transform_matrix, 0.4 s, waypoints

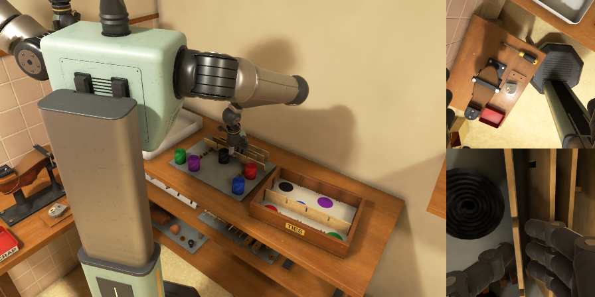R 540 -241 66, 28 -12 -95, 87 -37 31, 10, tips 0 -15 145, 23 13 147, 0 13 146, -23 13 146. L 372 373 507, 0 0 -100, 0 -100 0, 126, tips 0 76 145, 23 -74 147, 0 -74 147, -23 -74 147. Base. Camera -667 -413 951, 80 16 -58, 22 -97 4
right matrix: 0.392 0.875 0.284 0.540 0.920 -0.375 -0.117 -0.241 0.004 0.307 -0.952 0.066; gripper: 0.010; thumb: 0.000 -0.015 0.145; index: 0.023 0.013 0.147; middle: 0.000 0.013 0.146; ring: -0.023 0.013 0.146
left matrix: 1.000 0.000 -0.002 0.372 0.000 -1.000 -0.002 0.373 -0.002 0.002 -1.000 0.507; gripper: 0.126; thumb: 0.000 0.076 0.145; index: 0.023 -0.074 0.147; middle: 0.000 -0.074 0.147; ring: -0.023 -0.074 0.147
base: 0.000 0.000 0.000

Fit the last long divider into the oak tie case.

right matrix: 0.392 0.875 0.284 0.540 0.920 -0.375 -0.117 -0.240 0.004 0.307 -0.952 0.066; gripper: 0.007; thumb: 0.000 -0.012 0.145; index: 0.023 0.010 0.147; middle: 0.000 0.012 0.147; ring: -0.023 0.012 0.147
left matrix: 1.000 0.000 -0.001 0.372 0.000 -1.000 -0.001 0.373 -0.001 0.001 -1.000 0.507
